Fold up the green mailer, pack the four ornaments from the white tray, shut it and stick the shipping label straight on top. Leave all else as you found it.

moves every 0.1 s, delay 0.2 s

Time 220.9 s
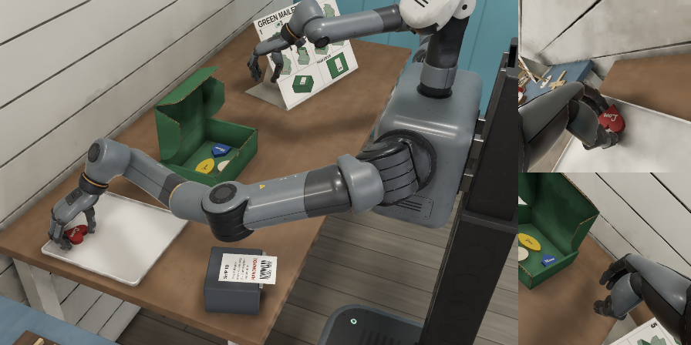C536 R505680611495600501403495523031t517523623i526570624m506571625r485571621e621635616 L393717486501600501585498553045t517486624i526423624m506426625r485426621e486663442

Lt500489498i499507499m500505499r500504500
Lt500495499m500504500r500504500
L500500500t500499500i500504500r500504500
Lt501500501r500503500
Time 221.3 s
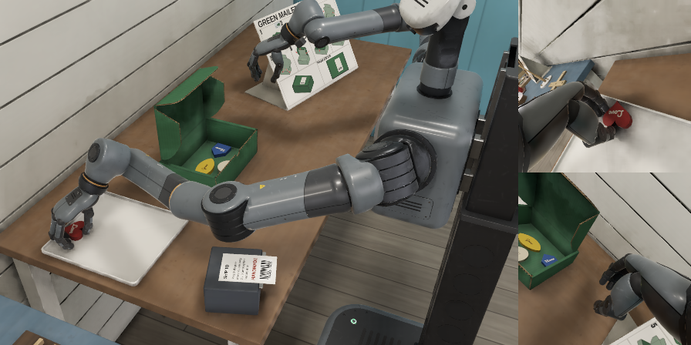C536 R505680611495600501403495523031t517523623i526570624m506571625r485571621e621635616 L393717486501600501585498553028t517474622i526430624m506429624r485431621e486663442

Lt501499500m500501500r500503500
Lt501497500
Lt501496499m500502500r500502500
L501499500i500503500
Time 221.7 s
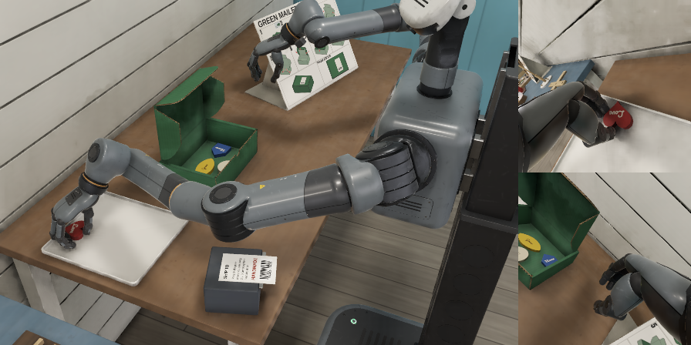C536 R505680611495600501403495523031t517523623i526570624m506571625r485571621e621635616 L393717486501600501585498553028t517475623i526431624m506431624r486435621e486663442

L502496500
L504493501i500505499
L510493502t500497500m500501500r500501500e498494491
L515495504t500497500e500496487
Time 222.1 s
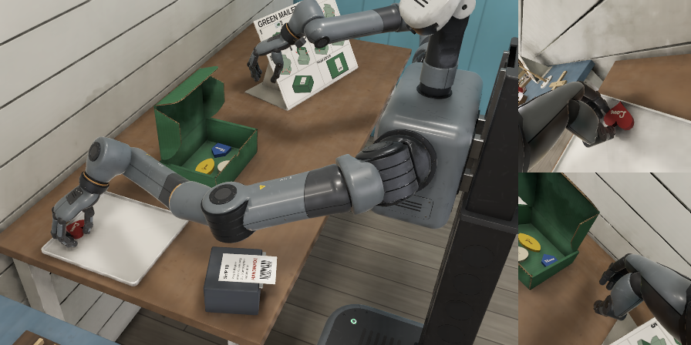C536 R505680611495600501403495523031t517523623i526570624m506571625r485571621e621635616 L394716486501600501585498552024t517474623i525432625m506433624r486437621e486663442

L518497504t500498500i500502500m500501500r500501500
L520499505t500496499i500502500m500502500r500501500
L518498505t499499501i500501501m500503501r500504500
L516499504t499499501i500502501m500503501
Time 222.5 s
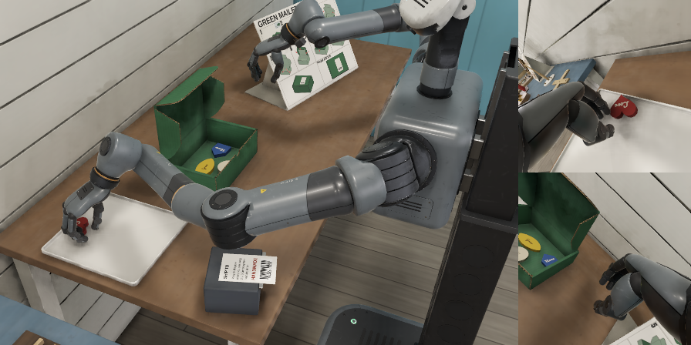C536 R505680611495600501403495523031t517523623i526570624m506571625r485571621e621635616 L400714488501600501585499553019t517470622i525436624m506434624r486438621e487662436

L510499502i500502501m500504501r500504500
Lt500497500i500504500m500505500r500504500
L500500500t500496500i499505500m500505500r500504500
L500500500500500500500i499506500m500506500r500504500
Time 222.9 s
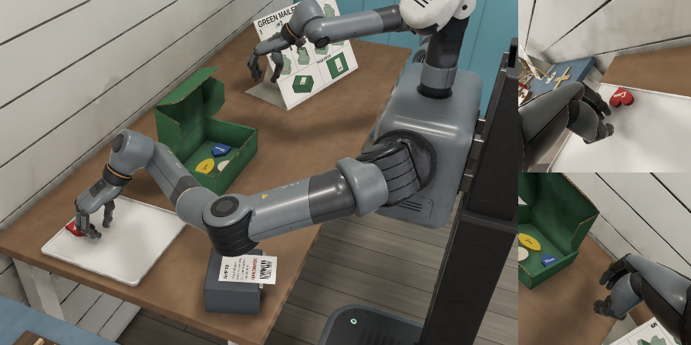C536 R505680611495600501403495523031t517523623i526570624m506571625r485571621e621635616 L406714489501600501585499553014t517469623i525438625m506438625r486442621e488663433

Lt500497500i500505500m500505500r500504500
Lt500496501i499506500m500506500r500503500
Li500505500m500505500
L500500500500501500500t500503500i501494500m500493500r499491500
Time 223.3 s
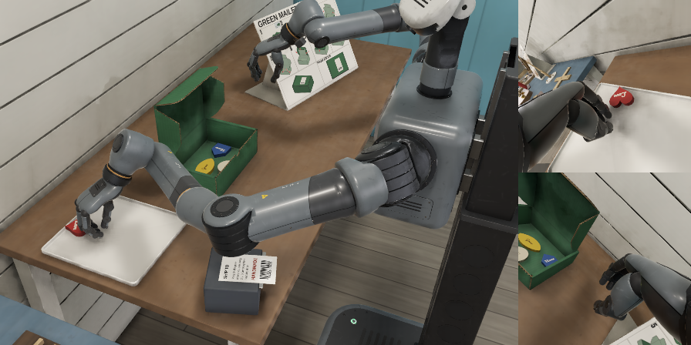C536 R505680611495600501403495523031t517523623i526570624m506571625r485571621e621635616 L406714489501600501585499553004t517465623i524445625m506445625r487447621e488663432

L498498502501504499500t500510499i502484500m500487499r499489500
L497496504501507497500t500516500i502481500m500482500r499485500
L497495504501509497500t500518500i502481500m500482500r499484500
L497496504501509497500t500519500i502483499m500481500r498482501
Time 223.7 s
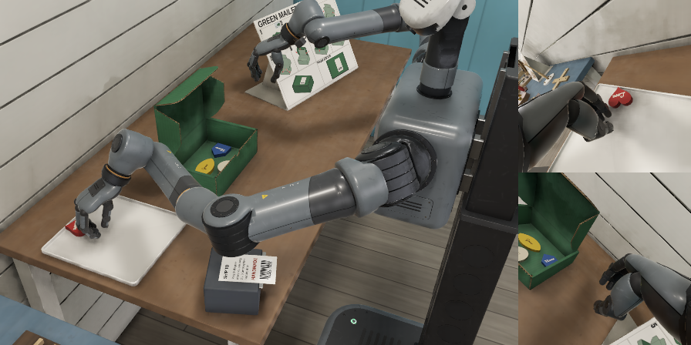C536 R505680611495600501403495523031t517523623i526570624m506571625r485571621e621635616 L406714490502600501587497549014t517469624i525437625m506438624r486439621e488662432

L497496504501508497500t500518500i502483500m500482500r498479500
L497496505501508497500
L497496505501509497500
L497496504501509497500
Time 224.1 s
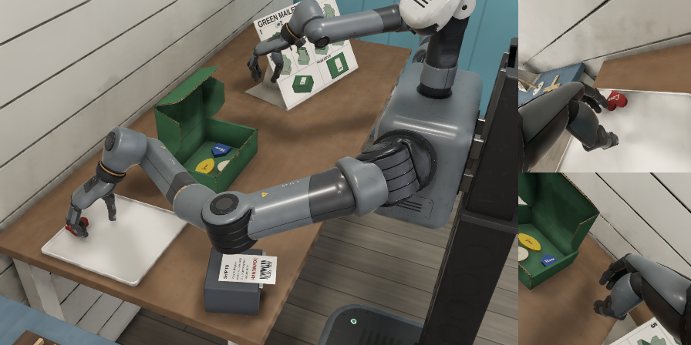C536 R505680611495600501403495523031t517523623i526570624m506571625r485571621e621635616 L404712492507600502593492537059t517491624i527415625m506415625r484417621e487661433

L497497504501508497500
L497497504501508497500
L497497504501508497500
L498498505501508498500
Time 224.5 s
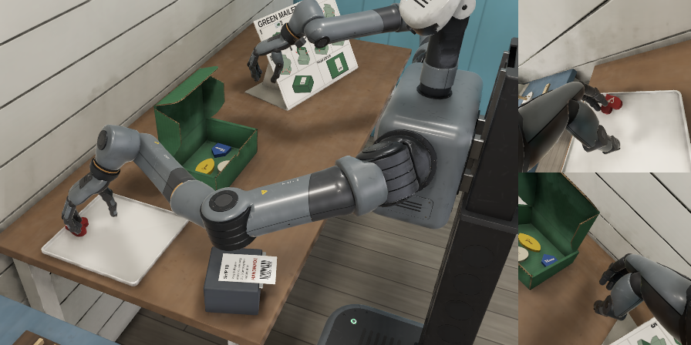C536 R505680611495600501403495523031t517523623i526570624m506571625r485571621e621635616 L403710494513599502596487524067t517495624i527412625m506412625r484412621e487660434

L498501504501507498500
L498504502501505498500
L499505502501503499500
L500506500
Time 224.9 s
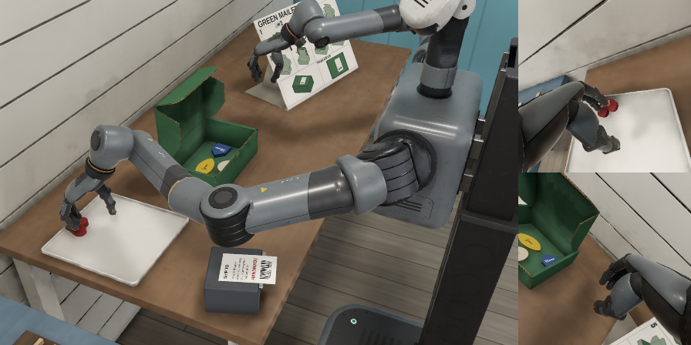C536 R505680611495600501403495523031t517523623i526570624m506571625r485571621e621635616 L402710495517599502598483513067t517495624i527412625m506412625r484412621e486659435

L500507499
L500506500
hold
hold
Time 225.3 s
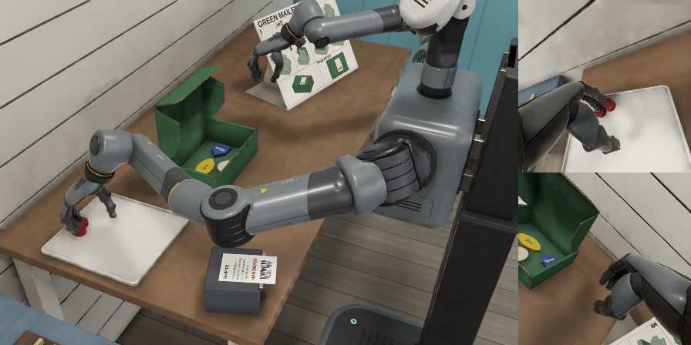C536 R505680611495600501403495523031t517523623i526570624m506571625r485571621e621635616 L402713496517599502598483512066t517495624i527412625m506412625r484412621e486660436

L505503500
L510504500i500499499m500499500
L513504500i500500499
L514504500
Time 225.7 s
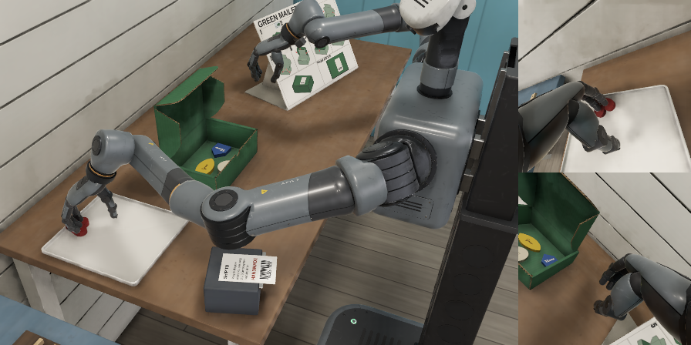C536 R505680611495600501403495523031t517523623i526570624m506571625r485571621e621635616 L403713496516599502598484512067t517495624i527411625m506412625r484412621e487660435

L514504500e502497489
L514503501e502497490
L513499501i500500501e502499492
L508494499500500499500m500501501
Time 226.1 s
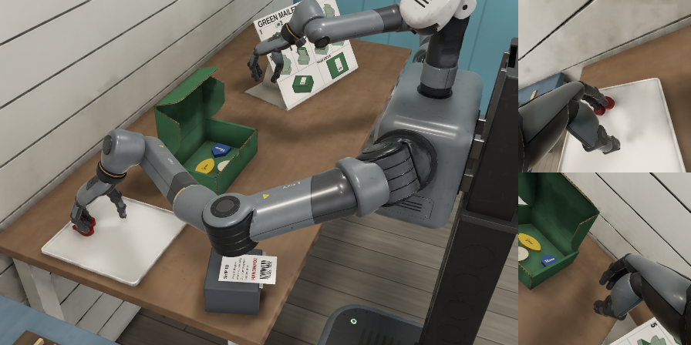C536 R505680611495600501403495523031t517523623i526570624m506571625r485571621e621635616 L409713496516599502598484511067t517495624i527412624m506411624r484412621e487660430

L497486494499500503500m500501500
L487480488499500508500
L484482487499500510500
L486487488499500509500
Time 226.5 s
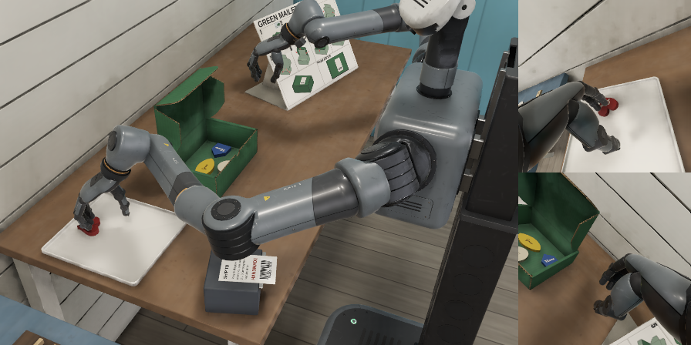C536 R505680611495600501403495523031t517523623i526570624m506571625r485571621e621635616 L410709494512599501599488512067t517495624i527411625m506412625r484412621e488659427

L491493493
L497497497500500502500
hold
hold
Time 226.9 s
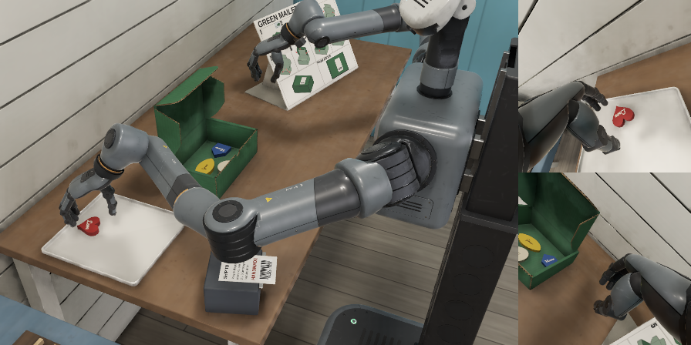C536 R505680611495600501403495523031t517523623i526570624m506571625r485571621e621635616 L404704490502600500599498512067t517495624i527412625m506412624r484412621e489658424

L492511506t500499500i500501500m500503500r500503500
L484522512500501500500t500496500i500503500m500505500r500505500
L486524511
L492521506i500503500
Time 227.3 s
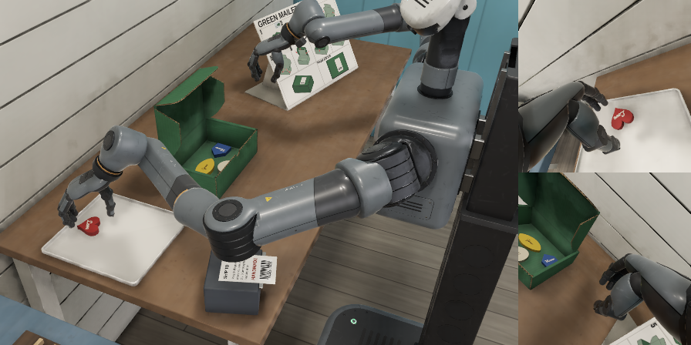C536 R505680611495600501403495523031t517523623i526570624m506571625r485571621e621635616 L402707492502600500599498512066t517495624i527412625m506413624r484413621e488658425

L498519502t500501500i500499500
L500517500t500491500i500504500m500503500
L500510499500500500500t500499500i500501500m500501500
Lt500493500i500503500m500502500
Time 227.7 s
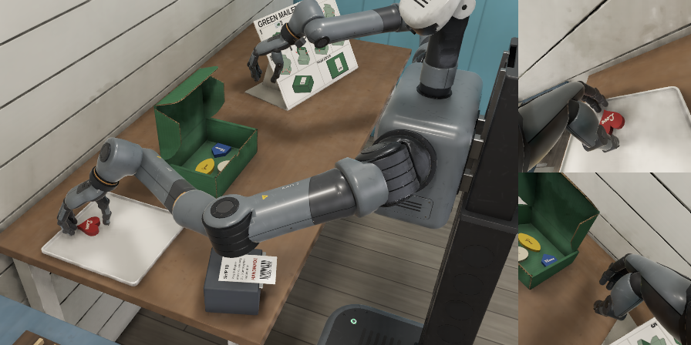C536 R505680611495600501403495523031t517523623i526570624m506571625r485571621e621635616 L399716494502600500599498511060t517492624i527414625m506417625r484416621e488662432

Lt500502499m500498500
hold
Lt500499500m500502500r500503500
Lt500495500i500504499m500505500r500505500
hold
